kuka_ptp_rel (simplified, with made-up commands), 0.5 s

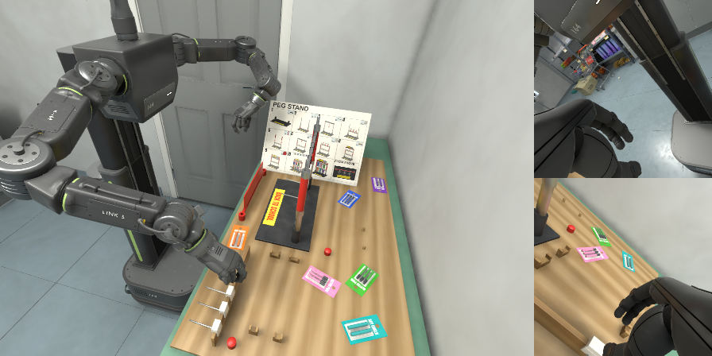R joints 48 76 -66 89 69 -35 21, 532 -456 126, 3 3 -100, 100 -1 3, 29, tips 12 19 105, 20 60 106, 5 61 106, -8 34 55, -18 33 50. L joints 88 47 -101 106 128 -73 -88, 381 112 212, -6 -6 -100, 73 68 -9, 21, tips 12 -23 105, 20 -57 106, 5 -57 105, -8 -34 55, -18 -33 50. Torso joints 812. Base. Camera 688 -805 706, -16 78 -60, 97 24 4

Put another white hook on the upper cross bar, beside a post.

R: PTP_REL {A1 -0.37, A2 -1.23, A3 -1.51, A4 -1.81, A5 -1.59, A6 1.48, A7 0.88}
R: GRIP(29.1)
L: PTP_REL {A1 0.02, A2 -0.01, A3 0.00, A4 0.04, A5 -0.01, A6 0.02, A7 0.05}
L: GRIP(21.2)
